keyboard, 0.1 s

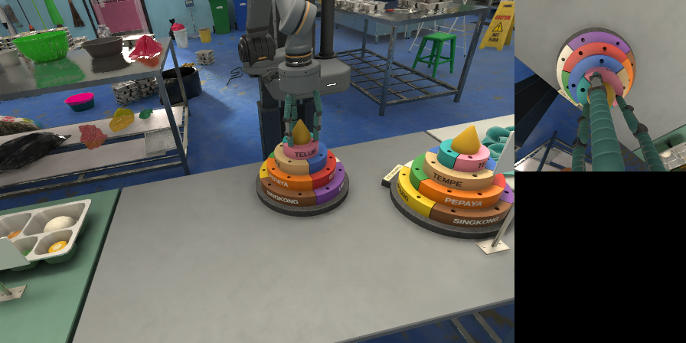R 82 401 731, 1 100 0, 24 0 -97, 71. Base. Camera 582, -6 57 82, 99 10 0

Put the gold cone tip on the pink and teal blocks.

> r2
